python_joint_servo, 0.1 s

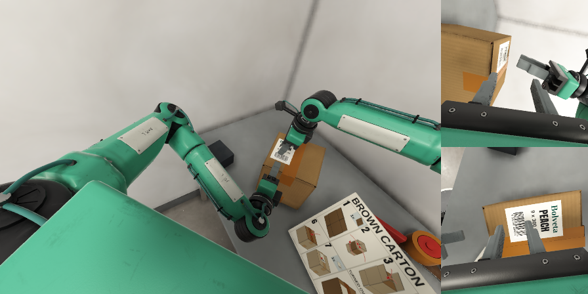R joints 85 19 -96 86 89 -70 -20, 616 19 272, 1 22 -98, 100 -4 0, 34. L joints 67 18 -118 121 -24 -108 -160, 503 20 267, 99 -5 -15, 15 0 99, 56. Torso joints 770. Base. Head 26 50. Camera 126 34 797, 57 28 -77, 44 -90 0
right.servo_j([1.479, 0.325, -1.682, 1.507, 1.559, -1.218, -0.353])
right.gripper.move(0.034)
left.servo_j([1.178, 0.314, -2.068, 2.113, -0.412, -1.885, -2.789])
left.gripper.move(0.056)
torso.move(0.770)
base.move(0.000, 0.000, 0.000)
head.move(0.453, 0.874)

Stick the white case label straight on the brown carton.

right.servo_j([1.520, 0.410, -1.652, 1.572, 1.598, -1.266, -0.376])
right.gripper.move(0.062)
left.servo_j([1.176, 0.315, -2.069, 2.112, -0.413, -1.884, -2.788])
left.gripper.move(0.061)
torso.move(0.771)
